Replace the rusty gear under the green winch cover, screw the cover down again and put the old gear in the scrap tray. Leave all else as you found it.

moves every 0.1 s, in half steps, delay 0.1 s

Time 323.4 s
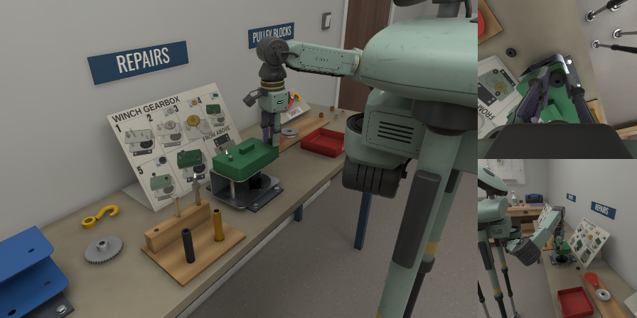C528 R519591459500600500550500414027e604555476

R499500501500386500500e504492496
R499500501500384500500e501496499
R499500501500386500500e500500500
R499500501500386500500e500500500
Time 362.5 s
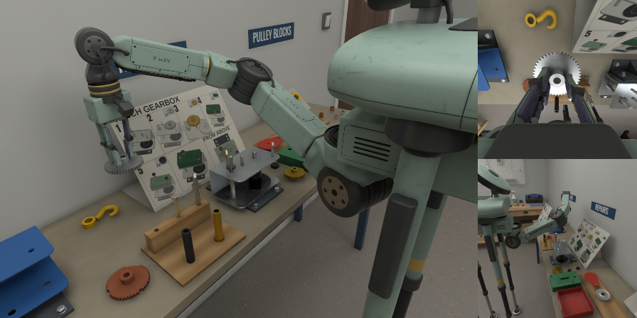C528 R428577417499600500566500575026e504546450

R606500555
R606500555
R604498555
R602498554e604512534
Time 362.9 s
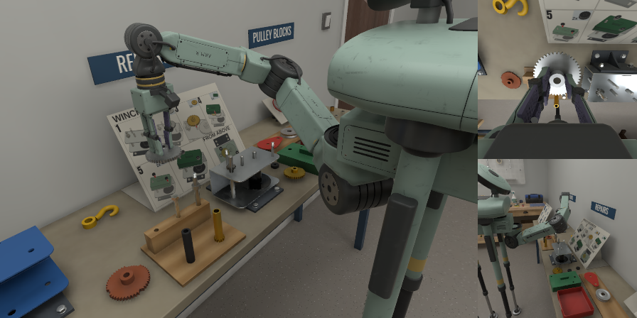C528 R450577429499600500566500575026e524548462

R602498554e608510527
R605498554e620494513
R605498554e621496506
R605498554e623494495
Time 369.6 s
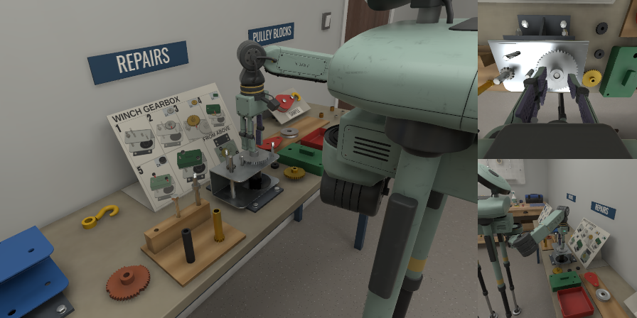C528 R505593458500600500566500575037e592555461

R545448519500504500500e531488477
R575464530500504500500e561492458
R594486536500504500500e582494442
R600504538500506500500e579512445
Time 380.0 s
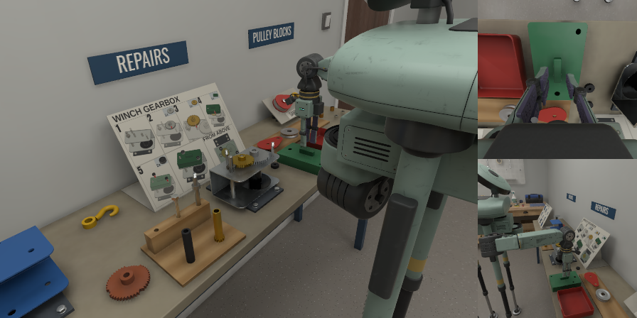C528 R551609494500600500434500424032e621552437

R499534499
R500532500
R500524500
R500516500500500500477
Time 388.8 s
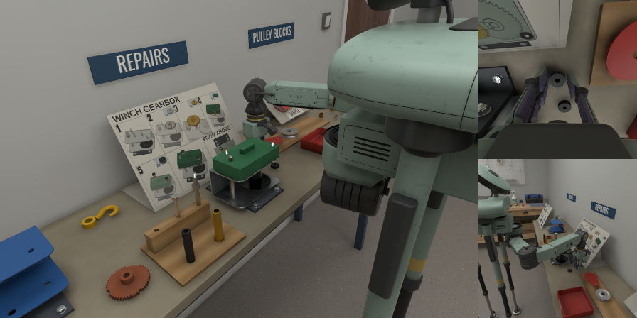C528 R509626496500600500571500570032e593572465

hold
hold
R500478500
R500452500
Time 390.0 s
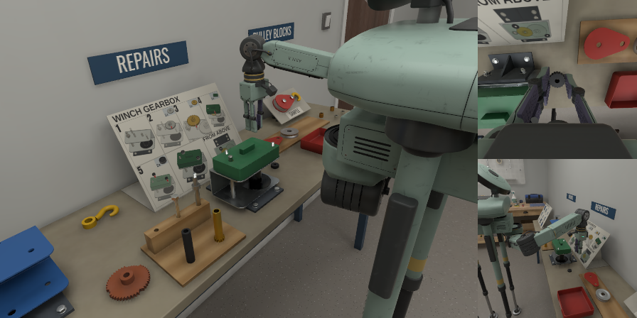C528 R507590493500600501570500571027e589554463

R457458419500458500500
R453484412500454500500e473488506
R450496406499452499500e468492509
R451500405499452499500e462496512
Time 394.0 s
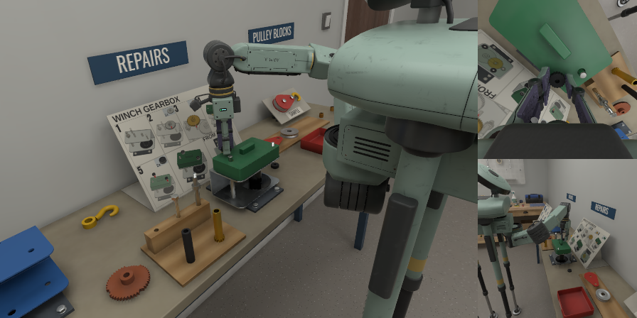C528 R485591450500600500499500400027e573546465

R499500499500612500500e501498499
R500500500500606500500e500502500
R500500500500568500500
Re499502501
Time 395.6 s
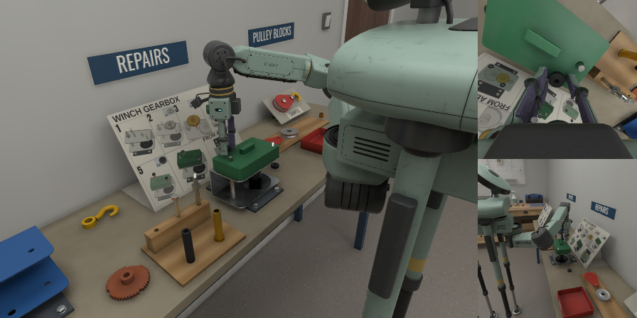C528 R485591450500600500481500402036e570554469

R500500500500390500500e501498499
R500500500500390500500e500502500
R500500500500388500500e501498499
R500500500500390500500e499502501
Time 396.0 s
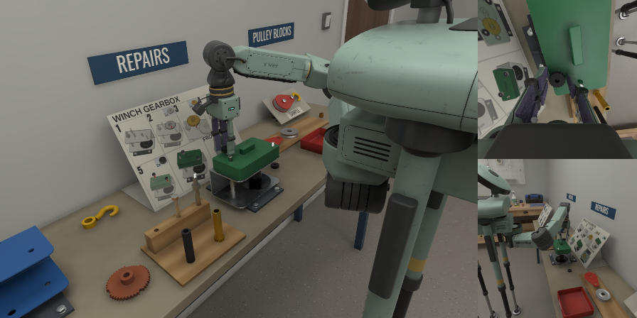C528 R485591450500600500565500424036e570555469

R501500501500388500500e500500500
R500500500500388500500e501498499
R501500499500390500500e497502500
R500500500500390500500e500500500
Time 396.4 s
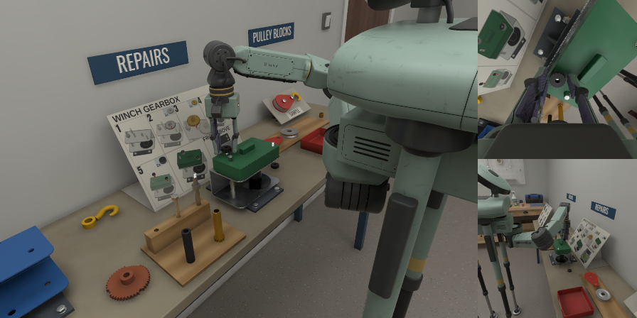C528 R485591450500600500600500495036e570555469

R500500500500390500500e497500500
R500500500501390499500e499496499
R500500500500388500500e499496499
R500500500500390500500e496504502
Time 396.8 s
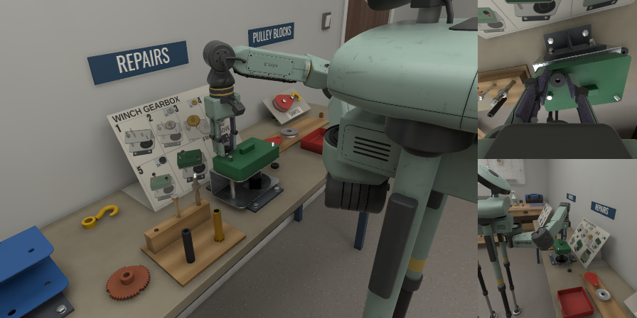C528 R485591450500600500574500567036e570555469

R500500500500388500500e497506503
R500500500500396500486e496506502
R500500500500434500500
R500500500500480500500
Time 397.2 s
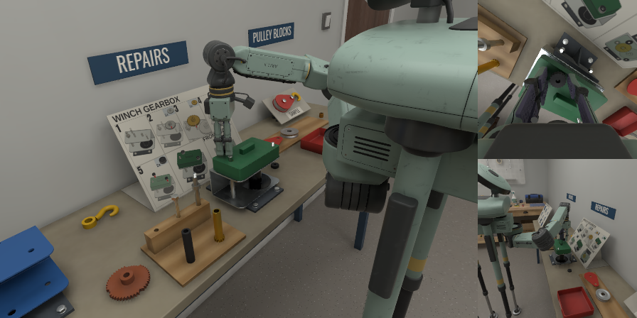C528 R485591450500600500508500600035e569556469

R500500500500538500500
R500500497500584500500e515456481
R500500497500608500500
R500500497500610500500
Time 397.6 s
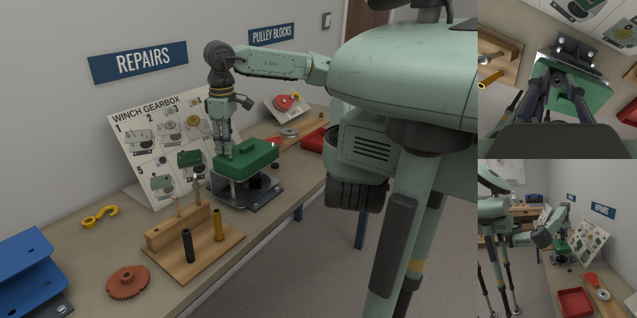C528 R485591450500600500540500592027e571552468

R500500497500614500500e508472485
R500500497500612500500e500494497
R500500497500614500500e499500501
R500500497500612500500e499500501
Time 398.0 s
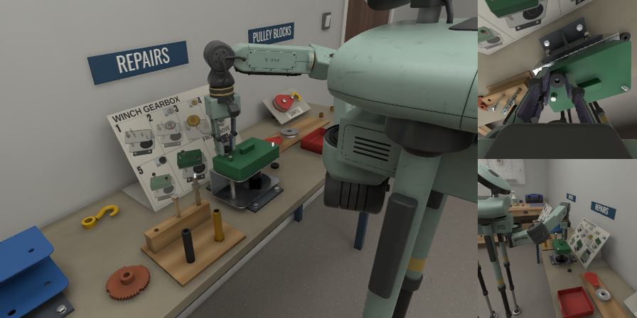C528 R485591450500600500594500534026e573546465

R500500497500612500500e499502501
R500500497500612500500e501494496
R500500497500614500500e501498499
R500500497500616500500e500506503
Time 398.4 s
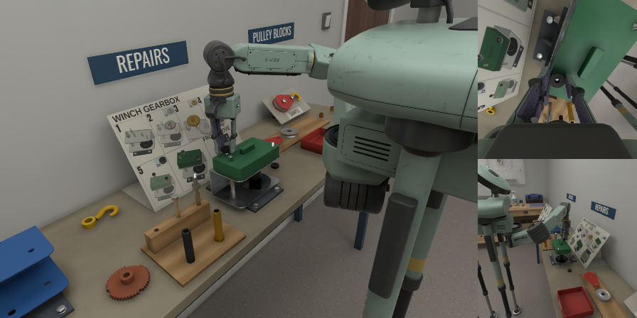C528 R485591450500600500594500466026e573546465

R500500497500614500500e500500500
R499500499500614500500e500500500
R499500499500612500500e503494497
R500500497500612500500e501498499
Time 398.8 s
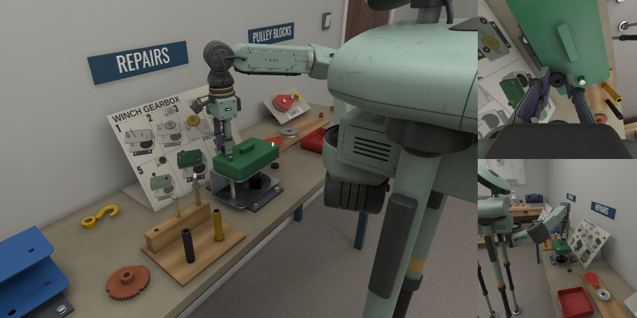C528 R485591450500600500530500405026e573546465

R500500497501614501500e500506503
R501500499500614500500e501502501
R501500499500612500500e501496499
R501500499500604500500e497510506
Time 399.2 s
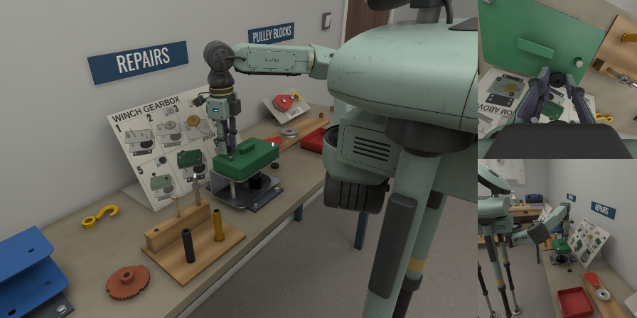C528 R485591450500600500461500408026e573546465

R501500499500568500500e495516509
R500500497500528500500
hold
hold
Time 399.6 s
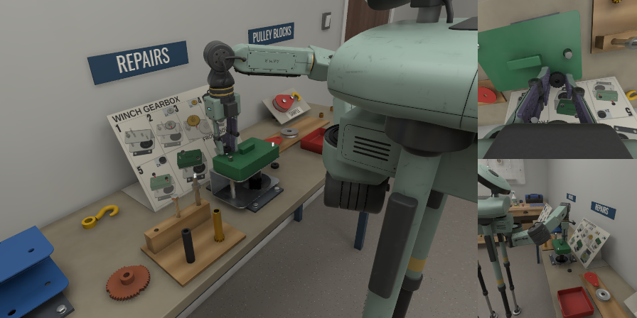C528 R485591450500600500421500439026e572547465

R500500500500500500500
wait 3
R501500499500496500510
R500500497500488500509
R500500497500452500500
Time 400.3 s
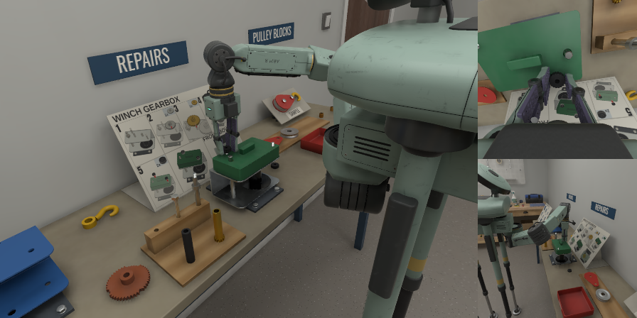C528 R485591450500600500421500438027e572547465

R500500500500414500500
R500500503500394500500e488534516
R500500500500390500500e492520509
R500500500500388500500e497500500
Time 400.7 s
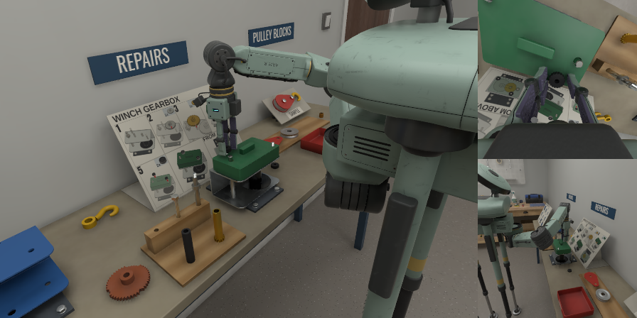C528 R485591450500600500471500404036e571553468

R500500500500388500500e497502500
R500500500500388500500e500500500
R500500500500388500500e500498500
R500500500500388500500e499502501
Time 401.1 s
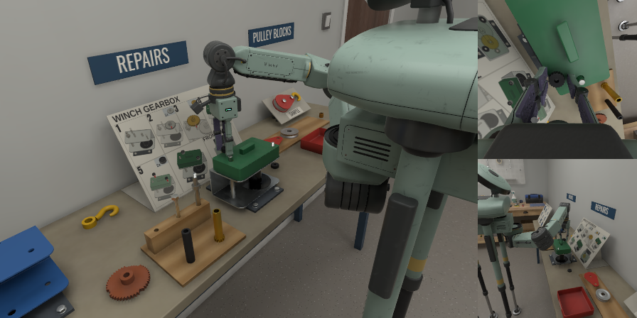C528 R485591450500600500540500408036e570554469

R500500500500390500500e500500500
R500500500500390500500e499498499
R500500500500390500500e500500500
R500500500500388500500e500500500
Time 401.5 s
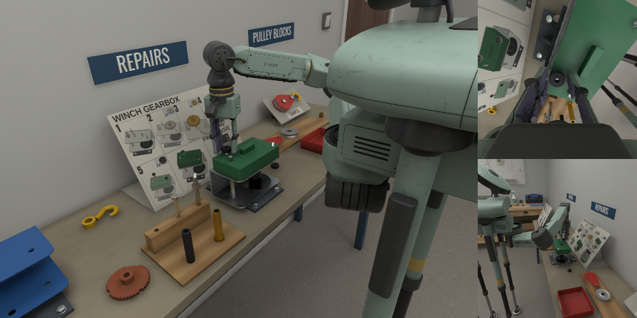C528 R485591450500600500594500465036e570554469

R500500500500390500500e499502501
R500500500500390500500e501496499
R500500500500388500500e500500500
R500500500500390500500e500500500
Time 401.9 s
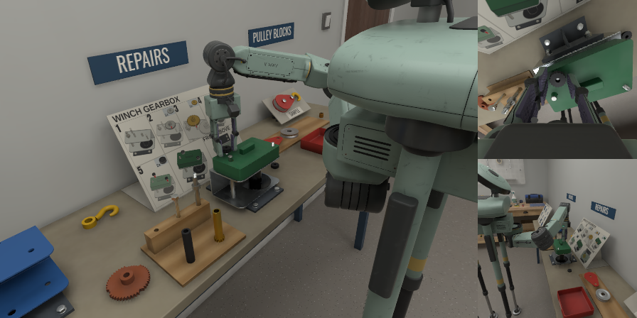C528 R485591450500600500585500552036e570554469

R500500500500390500500e500500500
R500500500500390500500e499504501
R500500500500396500487
R499500501500430500500
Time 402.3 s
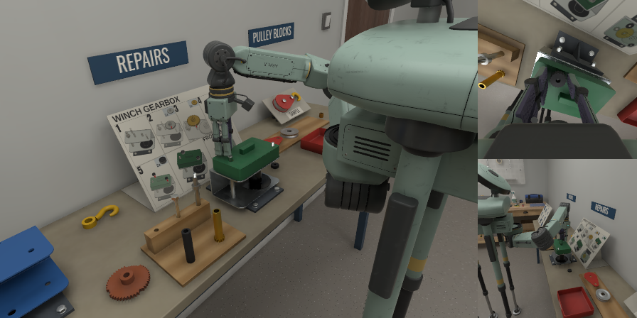C528 R485591450500600500533500594036e570555469

R500502500500478500500
R499500499500538500500e508476491
R500500497500586500500
R500500497500610500500
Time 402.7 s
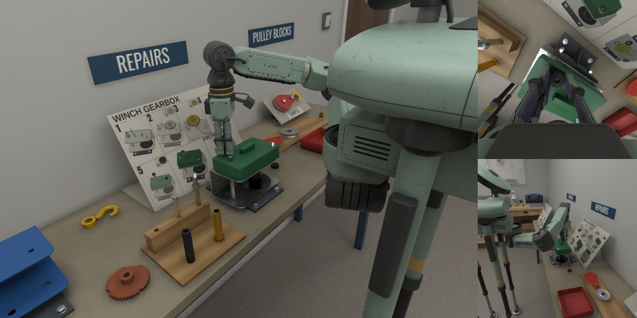C528 R485591450500600500522500598027e569557470

R500500497500614500500e518442471
R500500497500614500500e512458478
R500500497500614500500e504482490
R500500497500612500500e499498499
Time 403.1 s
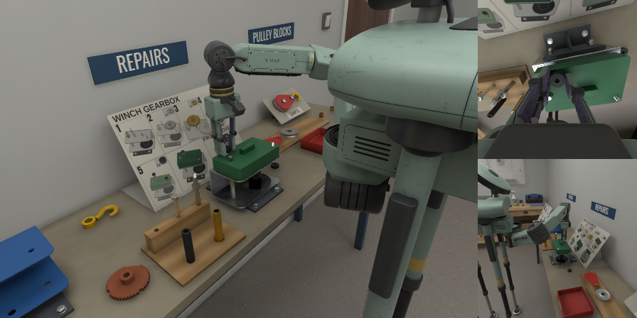C528 R485591450500600500585500553026e573546465

R500500497500614500500e499502501
R499500499500614500500e500494497
R499500499500612500500e499496499
R499500499500614500500e497504503
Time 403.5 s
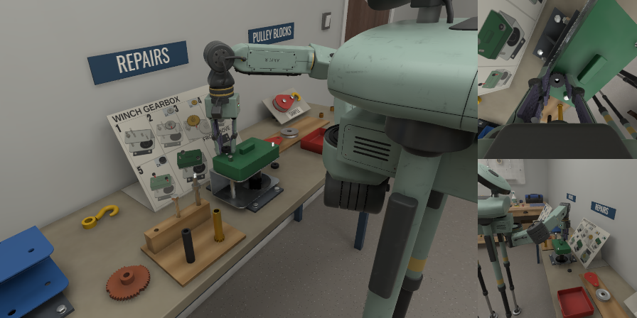C528 R485591450500600500597500474026e573546465

R499500499500612500500e500500500
R499500499500612500500e500500500
R499500499500612500500e500504503
R500500500500612500500e501500501
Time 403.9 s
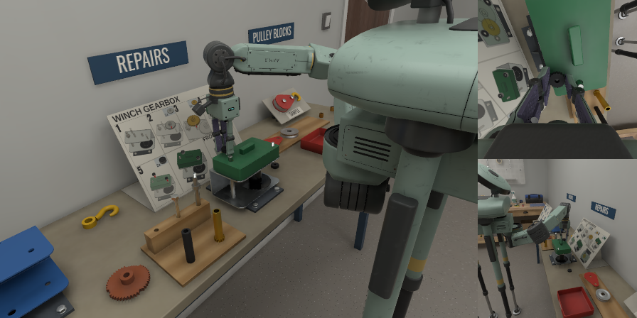C528 R485591450500600500548500412026e573546465

R500500500500612500500e501502501
R501500499500610500500e503496497
R501500499500610500500e501498499
R501500499500612500500e500506503
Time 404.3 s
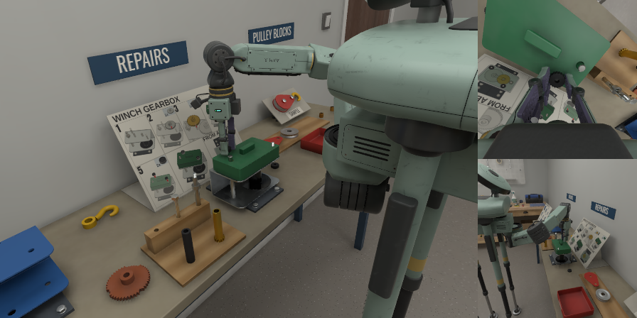C528 R485591450500600500470500405026e573546465

R501500499500604500500e500496497
R501500499500566500500
R501500499500526500500
hold
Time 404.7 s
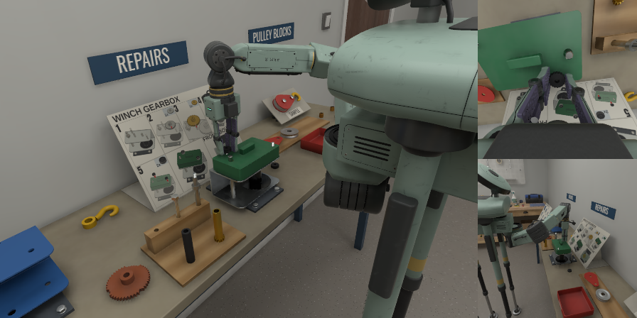C528 R485591450500600500422500438026e573545464

hold
R501500499500496500510
R501500499500488500509
R501500499500452500500
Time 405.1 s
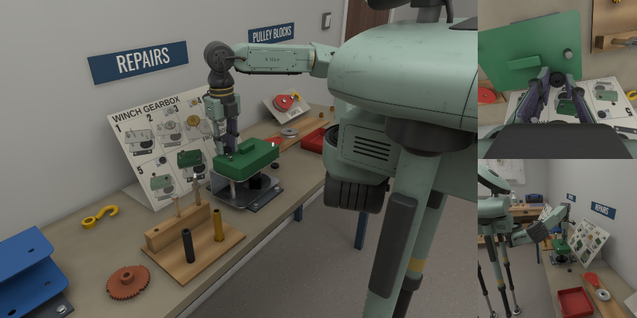C528 R485591450500600500422500438028e573544464

R500500500500414500500
R500500500500392500500
R500500500501390499500e484536518
R500500500501390499500e491520510
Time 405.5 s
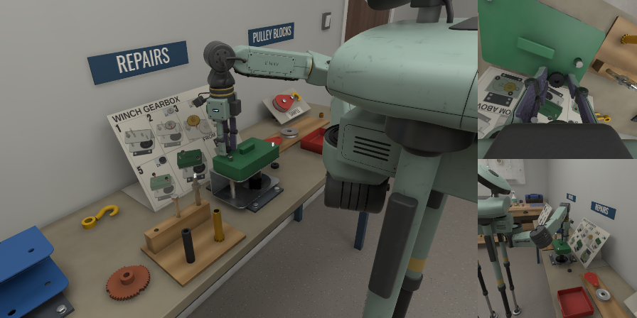C528 R485591450500600500471500404036e571552468

R500502500500388500500e499502501
R500502500500388500500e500502500
R500500500500388500500e500500500
R500500500500390500500e499498499
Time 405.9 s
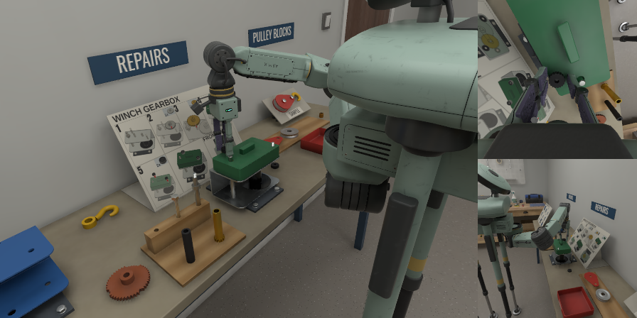C528 R485591450500600500541500409036e570554469

R500500500500390500500e500500500
R500500500500390500500e501498499
R500498500500388500500e497502500
R500500500500388500500e497500500
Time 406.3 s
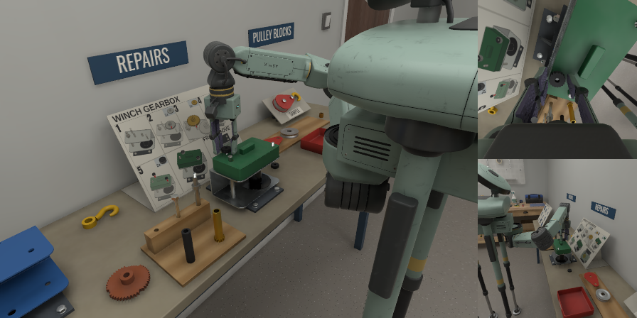C528 R485591450500600500597500475036e570554469

R500500500500390500500e501496499
R500500500500388500500e499502501
R500500500501390499500e499496499
R500500500500390500500e497500500
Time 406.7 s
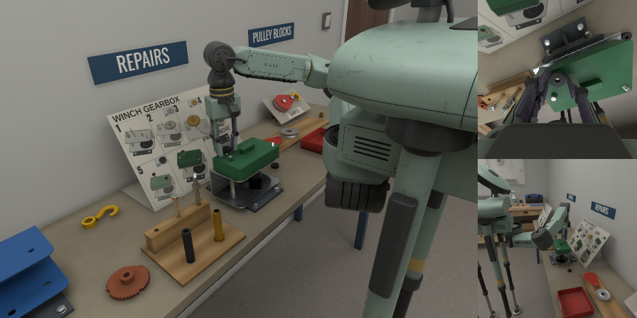C528 R485591450500600500586500552036e570554469

R500500500500388500500e500500500
R500500500500388500500
R500500500500398500487e485534514
R500500500500432500500
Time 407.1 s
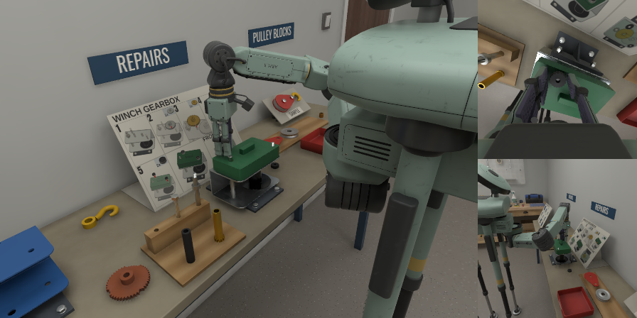C528 R485591450500600500523500597036e569556470

R500500500500478500500
R500500500500538500500
R500500497500586500500
R500500497500610500500e521444476
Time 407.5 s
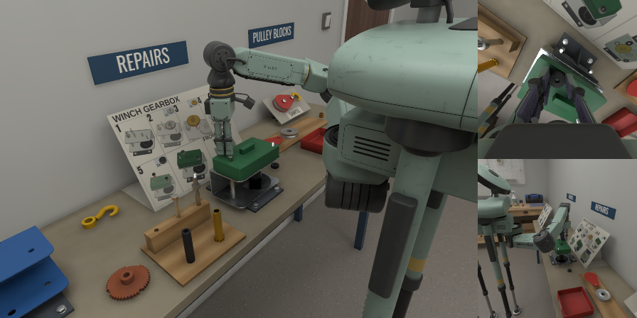C528 R485591450500600500522500597027e569558470

R500500497500610500500
R500500497500614500500
R500500497500612500500e508470485
R500500497500614500500e500494497
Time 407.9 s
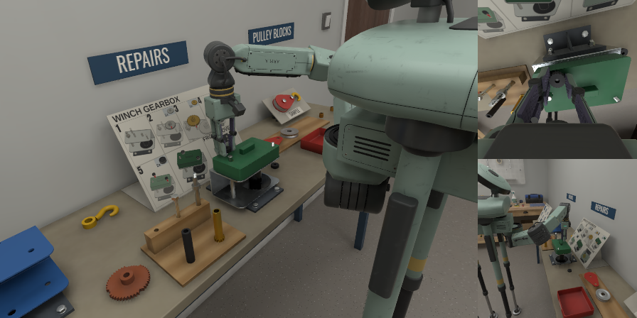C528 R485591450500600500579500561027e573547465

R500500497499612501500e501498499
R500500497499612501500e500502500
R500500497500612500500e500496497
R500500497499612501500e501498499
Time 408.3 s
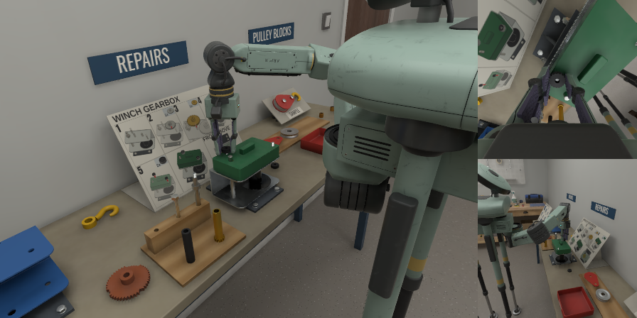C528 R485591450500600501597500474027e573546465

R500500497499612501500e500506503
R500500497499610501500e500502500
R500500497500612500500e500500500
R500500497500612500500e500500500
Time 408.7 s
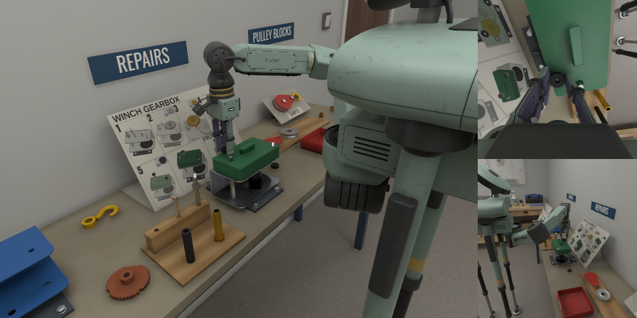C528 R485591450500600500557500418027e573546465

R500500497500612500500e501500501
R500500497500610500500e501502501
R500500497500612500500e501502501
R500500497500614500500e501502501
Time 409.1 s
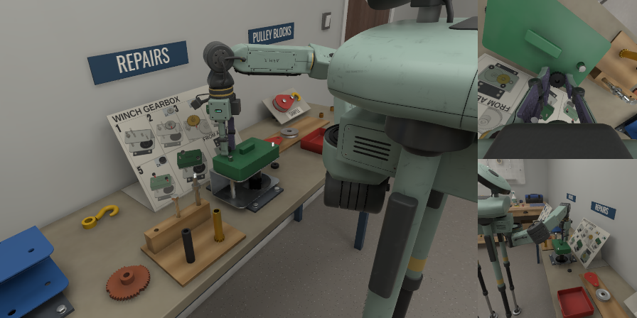C528 R485591450500600500471500404027e573546465

R500500497500606500500e500506503
R500500497500566500500
R500500497500528500500
hold
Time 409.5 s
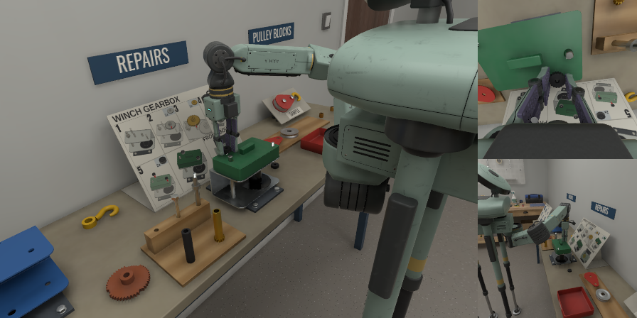C528 R485591450500600500422500438027e573546465

hold
R500500500
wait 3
R500500497500498500510
R500500497500488500509
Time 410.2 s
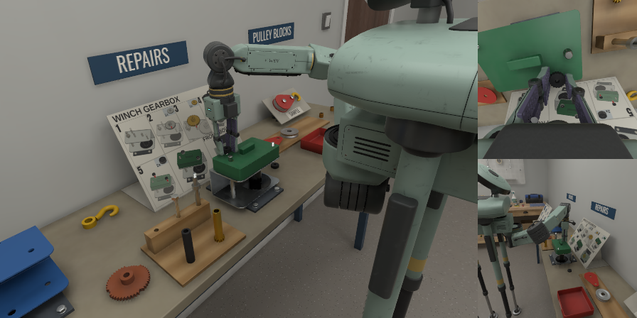C528 R485591450500600500421500438027e573546465

R501500499500452500500
R500500500500414500500
R500500500500394500500
R500500500500390500500e491528513
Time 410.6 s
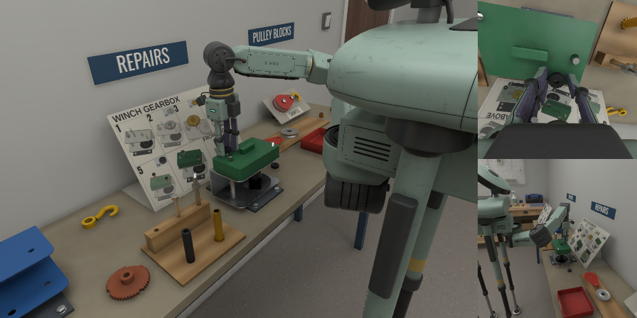C528 R485591450500600500453500412036e571550467

R500500500500388500500e495512506
R500500500500390500500e500500500
R500500500500390500500e501498499
R501500501500388500500e500502500
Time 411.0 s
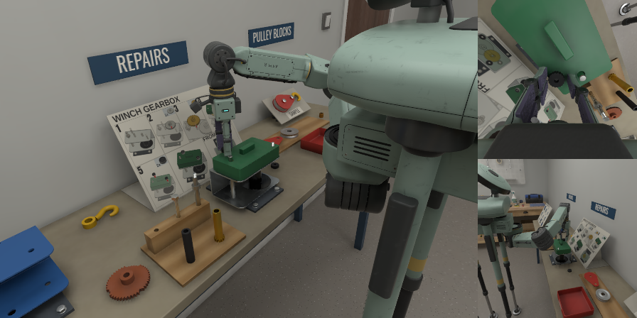C528 R485591450500600500521500402036e570555469

R500500500500390500500e499498499
R500500500500392500500e497500500
R500500500500388500500e499498499
R500500500500388500500e499498499
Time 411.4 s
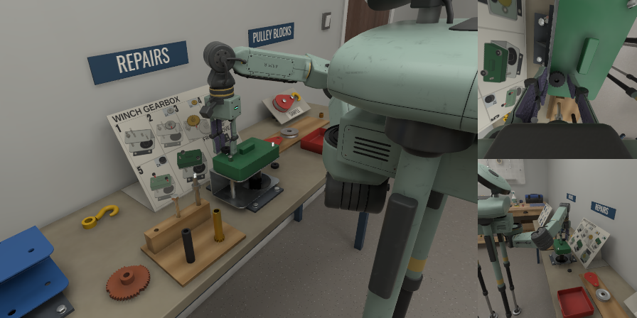C528 R485591450500600500590500456036e570555469

R500500500500390500500e497502500
R500500500500390500500e499496499
R499500501500390500500e499500501
R500500500500388500500e500500500
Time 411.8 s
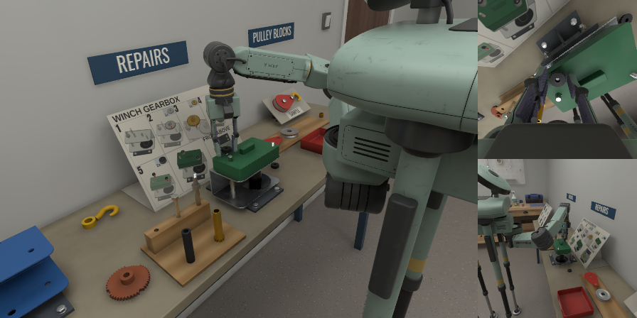C528 R485591450500600500594500533036e570555469

R500500500500388500500e499498499
R500500500500390500500e499504501
R500500500500390500500e493516507
R500502500500396500486e496510504
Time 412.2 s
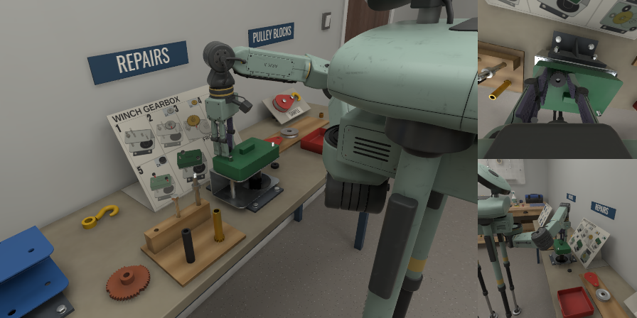C528 R485591450500600499541500591036e570555469

R500500500500434500500
R500500500500478500500
R500500500500538500500e509476490
R500500497500584500500
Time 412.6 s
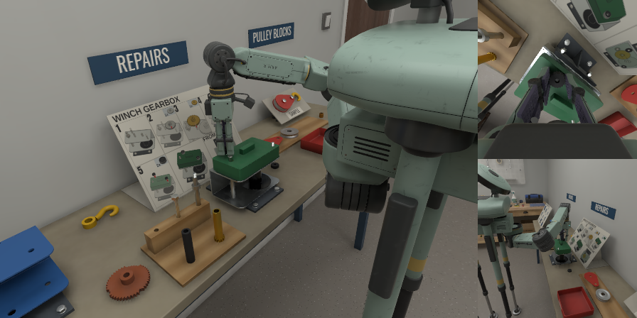C528 R485591450500600500504500600027e569557470

R500500497500608500500
R500500497500614500500
R500500497500614500500e506470484
R500500497500614500500e499498499
